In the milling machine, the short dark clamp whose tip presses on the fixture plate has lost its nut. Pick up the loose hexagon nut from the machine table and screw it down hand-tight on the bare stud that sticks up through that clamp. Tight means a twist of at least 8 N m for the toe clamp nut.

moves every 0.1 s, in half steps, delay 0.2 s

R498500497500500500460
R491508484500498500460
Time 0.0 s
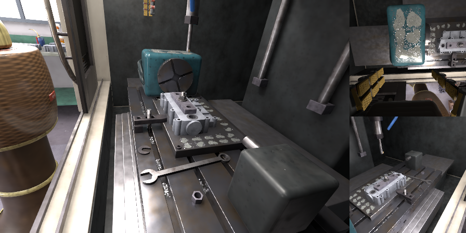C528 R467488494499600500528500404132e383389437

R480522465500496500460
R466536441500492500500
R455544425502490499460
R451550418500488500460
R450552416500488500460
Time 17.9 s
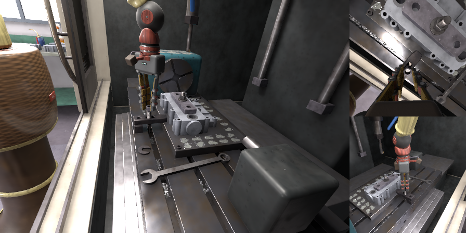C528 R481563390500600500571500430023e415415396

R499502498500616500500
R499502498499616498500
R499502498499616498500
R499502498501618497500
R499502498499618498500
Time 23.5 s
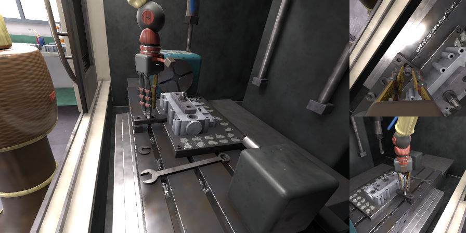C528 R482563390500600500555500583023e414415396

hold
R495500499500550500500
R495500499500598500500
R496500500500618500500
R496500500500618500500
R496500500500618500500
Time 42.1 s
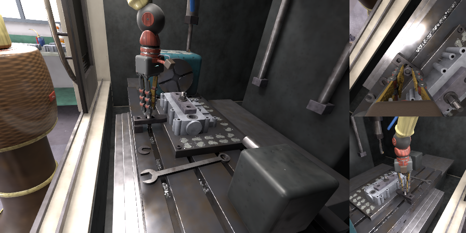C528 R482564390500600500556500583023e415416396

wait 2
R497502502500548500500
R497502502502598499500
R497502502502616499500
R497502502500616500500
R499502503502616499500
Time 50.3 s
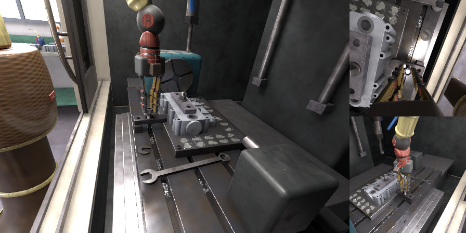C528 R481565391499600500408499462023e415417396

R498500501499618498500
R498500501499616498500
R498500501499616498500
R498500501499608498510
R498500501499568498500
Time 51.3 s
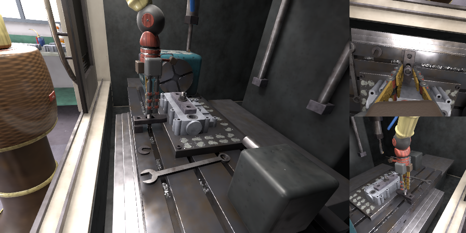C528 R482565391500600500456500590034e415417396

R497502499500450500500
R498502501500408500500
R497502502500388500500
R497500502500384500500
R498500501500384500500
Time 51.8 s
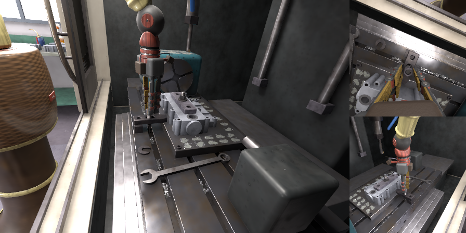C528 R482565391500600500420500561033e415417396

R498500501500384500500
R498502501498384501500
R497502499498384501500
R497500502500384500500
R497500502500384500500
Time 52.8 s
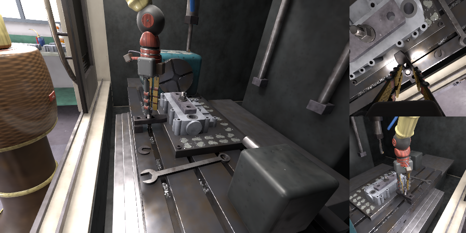C528 R482565391500600500485500401033e415418396

R498500501499384498500
R498500501499384498500
R497500502498384501500
R497500502498384501500
R498500501500384500500
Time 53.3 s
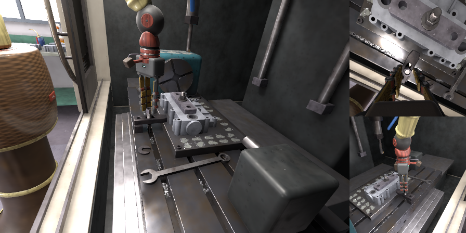C528 R482565391500600500581500441033e414417396

R498502501500384500500
R498502501500384500484
R497500502500384500500
R497500502500392500500
R498500501499432498500
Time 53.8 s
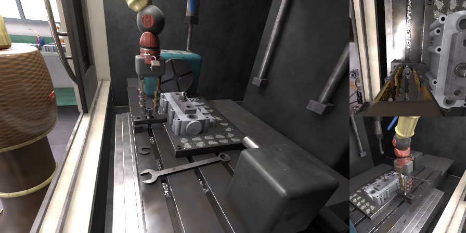C528 R482565391500600500590500544033e415418396

R498500501499476498500
R498500501
hold
hold
hold
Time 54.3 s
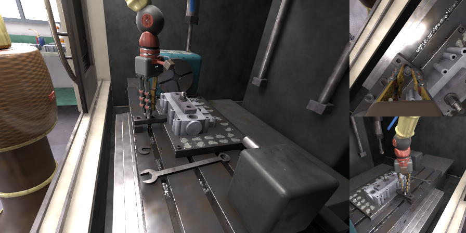C528 R482565391500600500555500583024e414417396

R498500501500548500500
R498500501500598500500
R498500501500616500500
R498500501502616499500
R498500501502616499500
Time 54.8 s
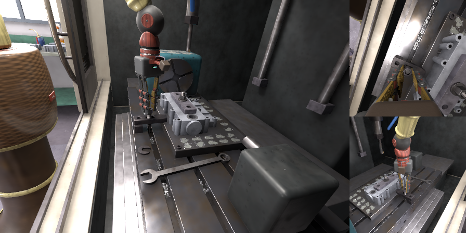C528 R482565391500600500587500550023e415418396

R498500501502616499500
R499500503500616500500
R499500503500616500500
R499500503501616497500
R498500501501618497500
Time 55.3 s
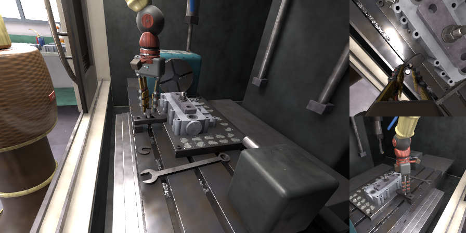C528 R481565391499600500584500446023e415418396

R500500500501618497500
R500500500501616497500
R500500500501616497500
R500500500499618498500
R500500500499618498500
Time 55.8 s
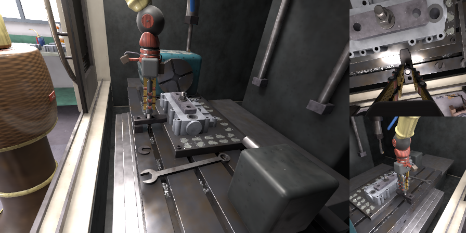C528 R481566391500600500491500400023e415418396

R500500500501616497500
R500500500501616497500
R500500500499616498500
R500500500499616498500
R500500500499616498500
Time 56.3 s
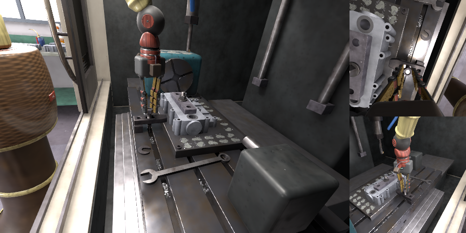C528 R481566391499600500408500462023e415418396

R500500500499618498500
R497500499499618498500
R497500499499616498500
R497500499499608498510
R498500501499568498500
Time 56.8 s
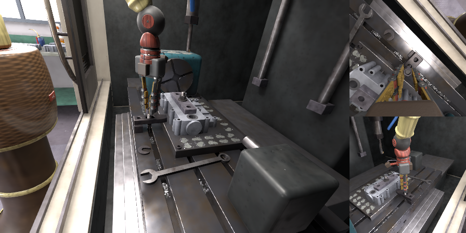C528 R482566391499600501417499556023e415418396

R498500501499526498500
hold
hold
hold
R497500502500490500500
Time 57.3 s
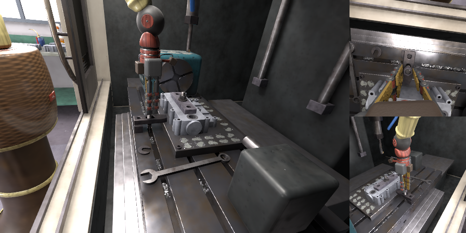C528 R482566391500600501456500590034e414418396

R497500502500450500500
R497502499498408501500
R497502499498388501500
R498500501500384500500
R498500501500384500500
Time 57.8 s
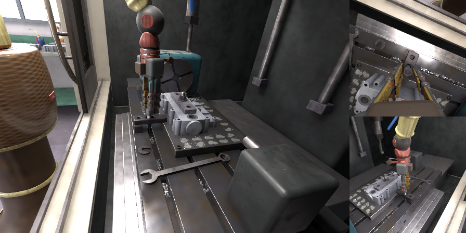C528 R482566391500600500427500569033e415418396

R498500501500384500500
R497502502500384500500
R498500501500384500500
R498500501500384500500
R498500501500384500500
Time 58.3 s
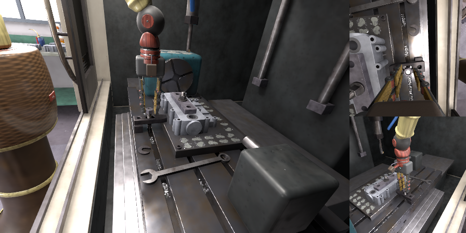C528 R482566391500600500405500468033e415418396

R496502500500384500500
R496502500498384501500
R498500501497384499500
R499500503500384500500
R498500501500384500500
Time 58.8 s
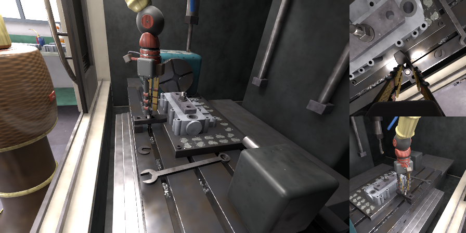C528 R481566391500600500485500401033e415418396

R497500499500384500500
R498500501500384500500
R498502501500384500500
R497502502500384500500
R497500502499384498500
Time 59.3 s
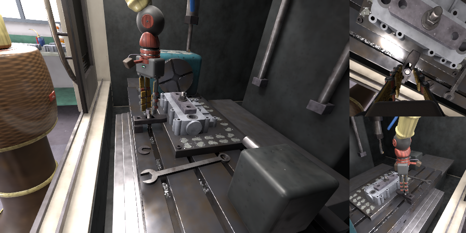C528 R482566391500600500581500441033e415418396

R498500501499384498500
R498500501498384501484
R498500501498384501500
R498500501500392500500
R497502502500432500500
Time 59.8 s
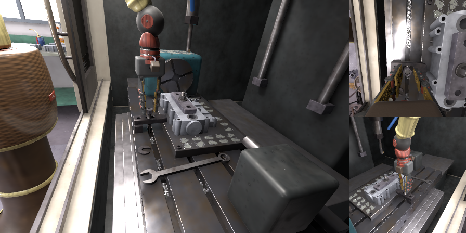C528 R482566391500600500584500554034e415418396

Re513484502
R497500502500496500500
R498500501
Re504490500
hold
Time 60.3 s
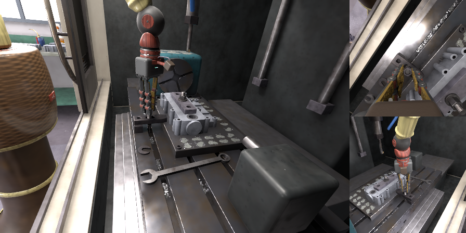C528 R482566391500600500555500583024e416417396

hold
R498500501499550498500
R498500501499598498500
R498500501502614499500
R498500501502616499500
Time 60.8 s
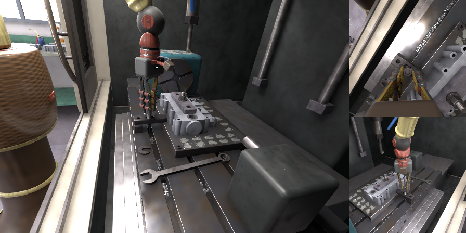C528 R482566391500600500574500567023e416417396

R498500501499618498500
R498500501499616498500
R499500503501616497500
R499500503501616497500
R499500503499616498500
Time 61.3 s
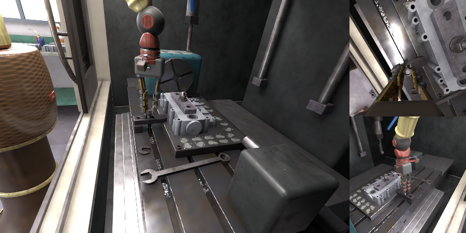C528 R481566391500600500594500466023e416417396

R498500501499618498500
R500500500501618497500
R500500500501616497500
R500500500499616498500
R500500500499616498500
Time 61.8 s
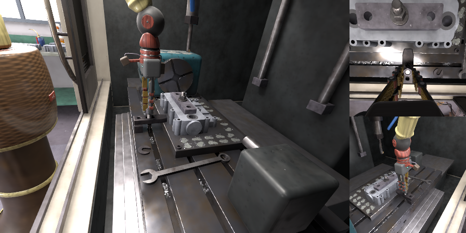C528 R481566391499600500513500401023e416417396

R500500500501616497500
R500500500499616498500
R500500500499618498500
R500500500499618498500
R500500500499616498500
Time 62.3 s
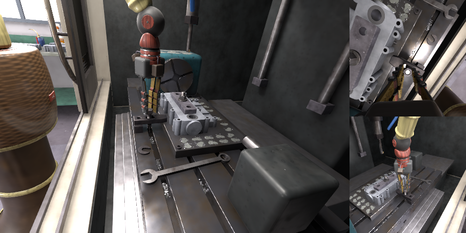C528 R481566391499600500418500443023e416417396

R500500500499616498500
R498500501499616498500
R498500501499616498500
R498500501499616498500
R497500499499610498510
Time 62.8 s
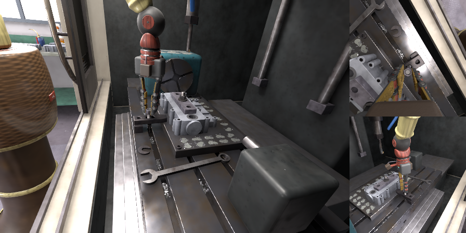C528 R482566391499600500407499536023e416418396

R498498501499570498500
hold
hold
hold
hold
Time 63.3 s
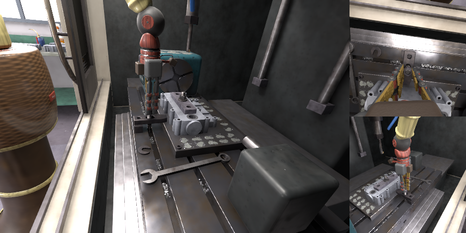C528 R482566391500600501456499590026e416417396

R496502500500492500500
R496502500500452500500
R498502501500408500500
R498502501500388500500
R498502501498384501500
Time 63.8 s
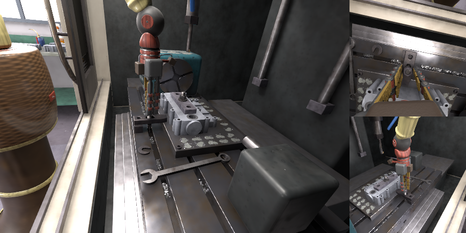C528 R482566391500600500443500582033e415417396

R498500501498384501500
R497500502500384500500
R497500502500384500500
R497500499500384500500
R498500501500384500500
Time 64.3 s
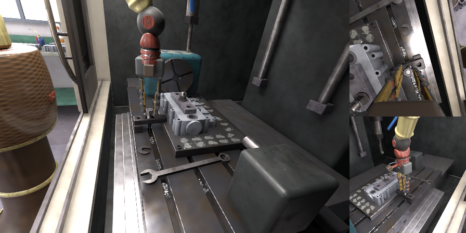C528 R482566391500600500401500489033e416418396

R498502501500384500500
R498502501500384500500
R497500499500384500500
R497500502500384500500
R497500502498384501500
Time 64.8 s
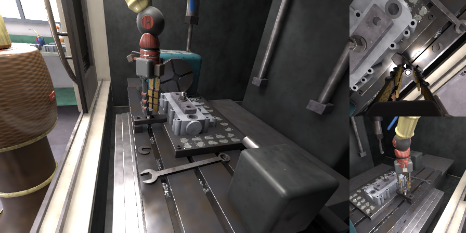C528 R482566391500600500464500407033e416418396

R498502501497384499500
R498502501500384500500
R497500502500384500500
R498500501500384500500
R498500501500384500500
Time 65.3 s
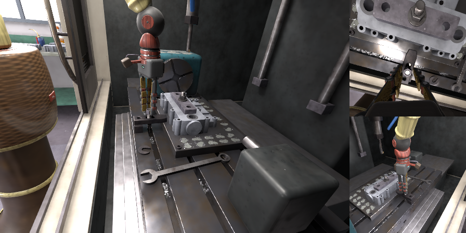C528 R482566391500600500574500433033e416418396

R498502501500384500500
R498500501499384498500
R497500502499384498484
R497500502498384501500
R496502500498392501500
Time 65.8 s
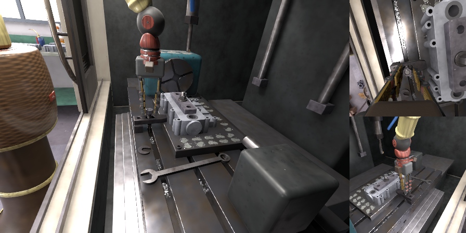C528 R482566391500600500597500524033e415418396

R498502501500432500500
R498500501500476500500
R498500501
hold
hold
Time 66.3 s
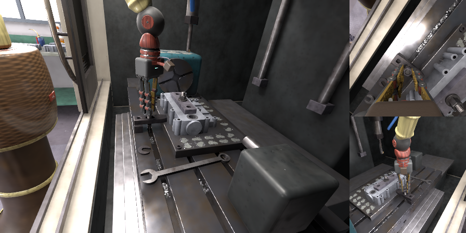C528 R482566391500600500555500583024e416418396

hold
R498500501502548499500
R498500501502596499500
R498500501500616500500
R498500501499616498500
